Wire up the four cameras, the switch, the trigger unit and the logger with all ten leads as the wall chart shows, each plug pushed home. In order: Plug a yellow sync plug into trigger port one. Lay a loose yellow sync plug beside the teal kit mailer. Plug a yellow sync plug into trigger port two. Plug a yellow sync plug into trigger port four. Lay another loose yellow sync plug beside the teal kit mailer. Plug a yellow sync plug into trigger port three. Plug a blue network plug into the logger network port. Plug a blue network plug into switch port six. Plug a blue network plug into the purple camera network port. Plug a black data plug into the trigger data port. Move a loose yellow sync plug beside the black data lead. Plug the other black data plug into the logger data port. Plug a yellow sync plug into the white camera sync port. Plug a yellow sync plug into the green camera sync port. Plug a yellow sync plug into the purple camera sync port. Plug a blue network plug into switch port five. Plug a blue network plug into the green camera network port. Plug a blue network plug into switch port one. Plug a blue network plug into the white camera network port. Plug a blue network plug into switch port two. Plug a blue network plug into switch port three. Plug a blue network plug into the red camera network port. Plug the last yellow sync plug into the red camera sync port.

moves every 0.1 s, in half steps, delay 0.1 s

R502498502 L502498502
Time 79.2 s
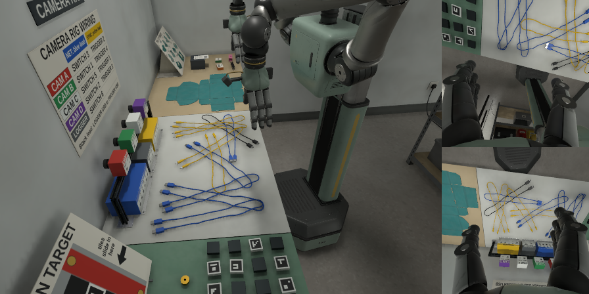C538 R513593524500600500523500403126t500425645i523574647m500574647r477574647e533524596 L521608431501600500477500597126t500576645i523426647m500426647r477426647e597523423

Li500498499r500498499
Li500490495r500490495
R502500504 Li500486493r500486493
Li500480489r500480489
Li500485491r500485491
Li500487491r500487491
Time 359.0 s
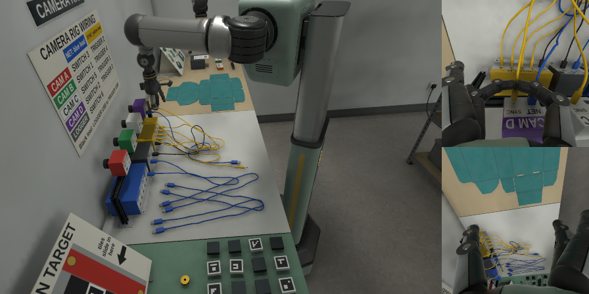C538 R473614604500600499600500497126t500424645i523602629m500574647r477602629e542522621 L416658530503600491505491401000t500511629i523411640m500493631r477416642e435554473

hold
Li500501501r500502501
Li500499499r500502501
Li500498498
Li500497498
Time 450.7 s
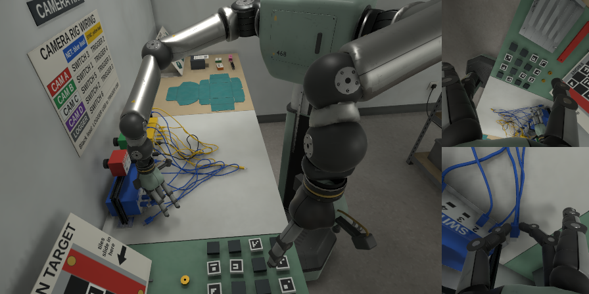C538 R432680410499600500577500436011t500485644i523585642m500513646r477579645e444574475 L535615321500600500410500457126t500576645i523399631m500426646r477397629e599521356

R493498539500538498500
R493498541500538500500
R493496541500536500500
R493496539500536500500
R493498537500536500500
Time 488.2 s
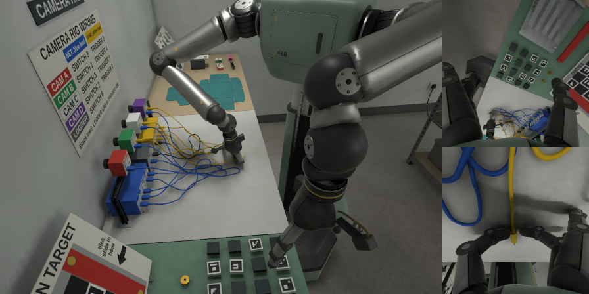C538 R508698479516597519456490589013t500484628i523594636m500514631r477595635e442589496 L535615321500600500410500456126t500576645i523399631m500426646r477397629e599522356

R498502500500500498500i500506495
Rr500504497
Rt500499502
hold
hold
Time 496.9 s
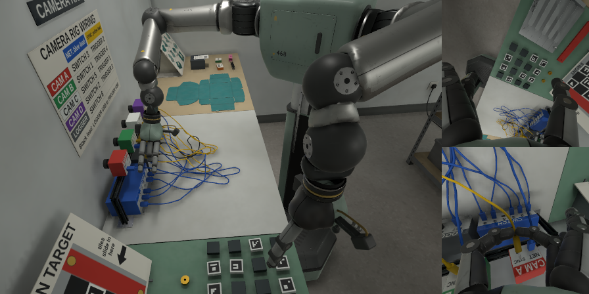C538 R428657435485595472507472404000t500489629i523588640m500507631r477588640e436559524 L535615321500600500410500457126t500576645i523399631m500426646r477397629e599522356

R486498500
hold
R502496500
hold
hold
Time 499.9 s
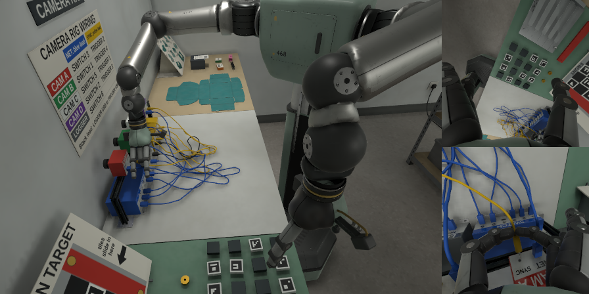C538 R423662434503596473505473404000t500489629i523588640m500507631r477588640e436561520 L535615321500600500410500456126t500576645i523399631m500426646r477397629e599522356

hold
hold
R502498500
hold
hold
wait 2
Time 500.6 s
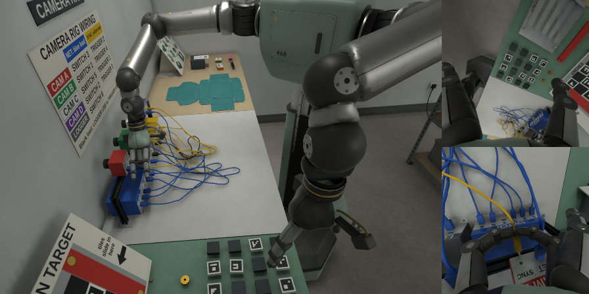C538 R422663434504596473506472404000t500489629i523588640m500507631r477588640e436562520 L535615321500600500410500456126t500576645i523399631m500426646r477397629e599522356

R498498500e499494490
R494500499
R492498497
R492500499502498500500t500503498m500495497
R490500499t500504498i500498501m500494497r500499500
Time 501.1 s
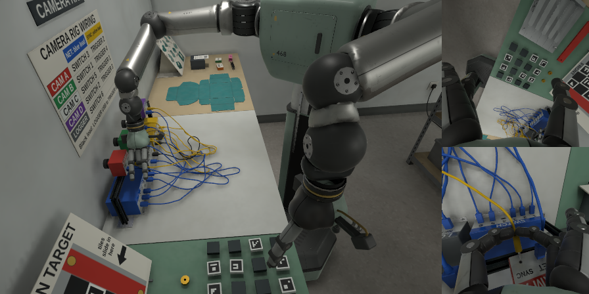C538 R421663434504596473506473404000t500489629i523588640m500507631r477588640e435561519 L535615321500600500410500456126t500576645i523399631m500426646r477397629e599522356

R488500500i500496502m500494496r500497501
R492498499t500505497i500494503m500493495r500496502
R496494499i500494503m500492495r500494503
R498490498t500506497i500495503r500494503
R500488498i500496502
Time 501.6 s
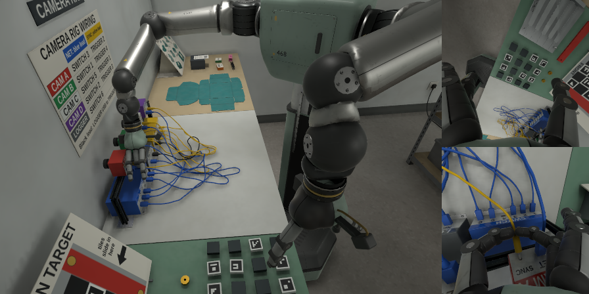C538 R419663434504596474507473404000t500489629i523581643m500507631r477582643e435561517 L535615321500600500410500456126t500576645i523399631m500426646r477397629e599522356

R502486500r500497502
R504484500
R504484500
R502484500
R500484502
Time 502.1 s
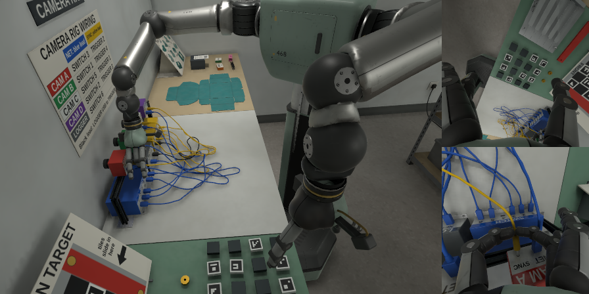C538 R419661433504596474507473404000t500489629i523578645m500507631r477578645e435560518 L535615321500600500410500456126t500576645i523399631m500426646r477397629e599522356

R500484502
R500486500
R498486500
R496488500
R492490501
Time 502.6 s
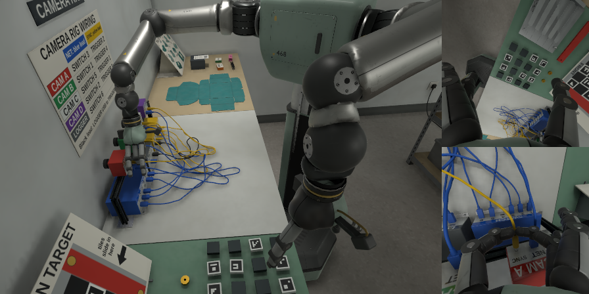C538 R419658434504596474507473404000t500489630i523578645m500507631r477578645e435559519 L535615321500600500410500456126t500576645i523399631m500426646r477397629e599522356

R490494501
hold
hold
hold
hold
hold
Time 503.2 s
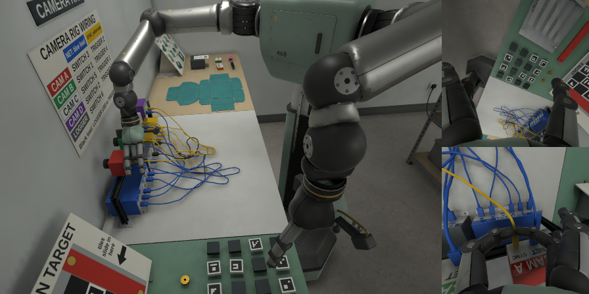C538 R418657434504596474507473404000t500489630i523578645m500507631r477578645e435559519 L535615321500600500410500456126t500576645i523399631m500426646r477397629e599522356

R494494499
R490494499
R486494500
R484496500
R480496500
R478494501
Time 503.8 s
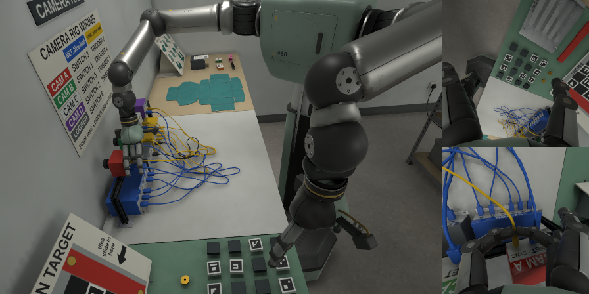C538 R417657434505596474507474404000t500489630i523578645m500507631r477578645e435559518 L535615321500600500410500456126t500576645i523399631m500426646r477397629e599522356

hold
R486496500
hold
hold
hold
R492496501
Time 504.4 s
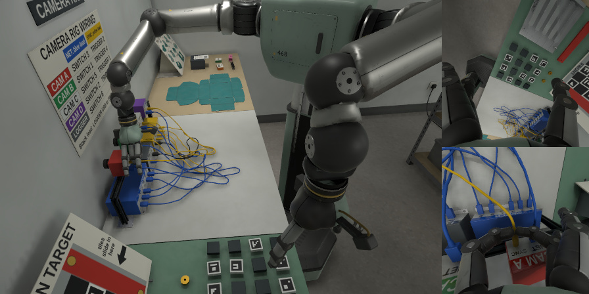C538 R416657434505596474507474404000t500489630i523578645m500507631r477578645e435559518 L535615321500600500410500456126t500576645i523399631m500426646r477397629e599522356

R498496500t500505497m500493496
R500496500t500502499m500498499
R502496500t500499500m500501500
hold
R502492502
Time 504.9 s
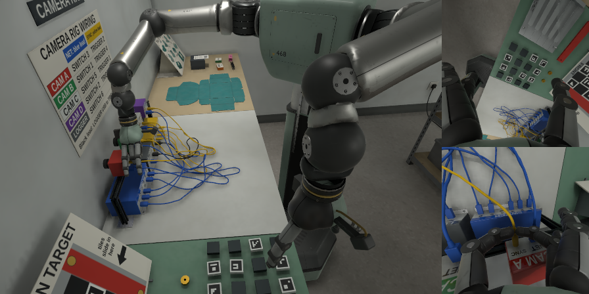C538 R416657433504596474507473404001t500489630i523578645m500508631r477578645e435559518 L534615321500600500410500457126t500576645i523399631m500426646r477397629e599522356

R508480503
R519464504t500498500m500502500
R539452509t500494500i500504498m500507500r500504498
R557448517500500504500t500500499i500513493m500502499r500513492
R550448530506502513500t500498499i500517490m500504499r500517489e505476526 Le492502501
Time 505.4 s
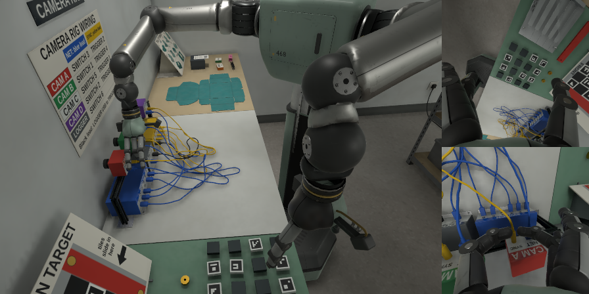C538 R422649435503596473507473404009t500485630i523580644m500511631r477580644e436557522 L535615321500600500410500457126t500576645i523399631m500426646r477397629e599522356

R538452544513504523500t500496499i500516490m500505500r500516490
R531452553518506528500t500492500i500511492m500509500r500510493
R530452559518506530500t500489501i500507494m500510500r500507494
R528450559518504530500t500488501m500511500r500504497e501468496
R528450561516504530500t500491500i500503498m500509500e503452490
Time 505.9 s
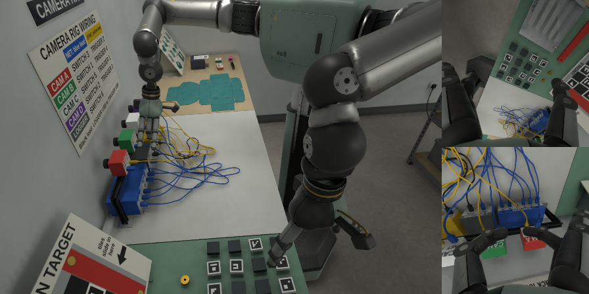C538 R431636448480597485507486401026t500477630i523598633m500521631r477597634e437551529 L535615321500600500410500456126t500576645i523399631m500426646r477397629e599522356

R525454555516504528500i500505496e503440475
R522462546515504522500t500497499i500504496e505430463
R516470534512504517500e507432463
R511480525508504513500i500502498r500501499e506448471
R506490515e506470481
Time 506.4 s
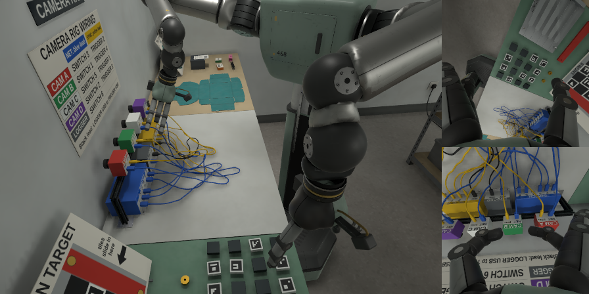C538 R436626460461592496506498400040t500471629i523599632m500528631r477602630e439536525 L535615321500600500410500456126t500576645i523399631m500426646r477397629e599522356

R503496508502500502500
hold
Ri500504497
hold
Ri500502498
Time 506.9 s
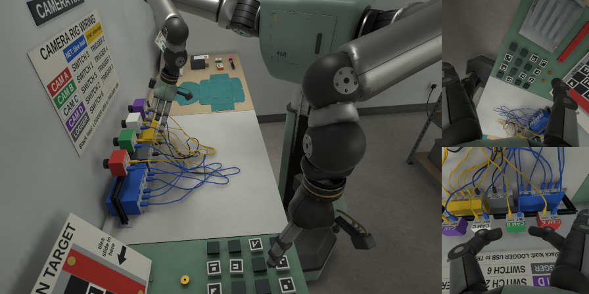C538 R436625462458591498505500400041t500470629i523601631m500528631r477603629e440532523 L535615321500600500410500457126t500576645i523399631m500426646r477397629e599522356

hold
hold
hold
hold
hold
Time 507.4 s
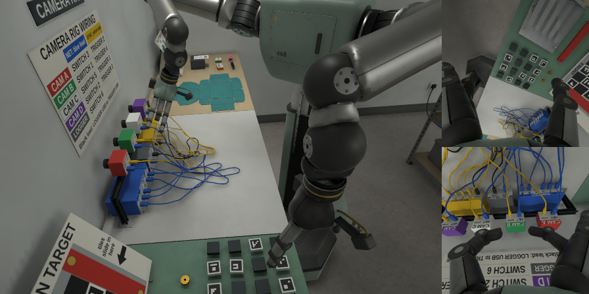C538 R436625462458591498505500400041t500470629i523603629m500528631r477603629e440532523 L535615321500600500410500456126t500576645i523399631m500426646r477397629e599522356

hold
hold
hold
hold
hold
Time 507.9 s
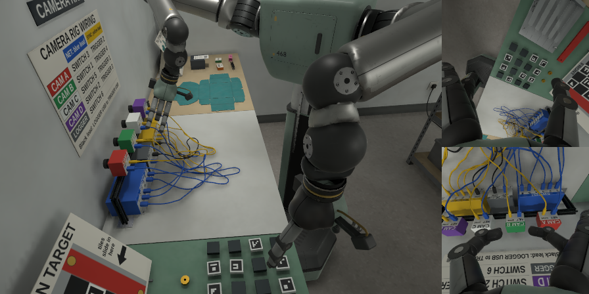C538 R436625461458591498505500400041t500470629i523603629m500528631r477603629e440532523 L535615321500600500410500456126t500576645i523399631m500426646r477397629e599522356

done
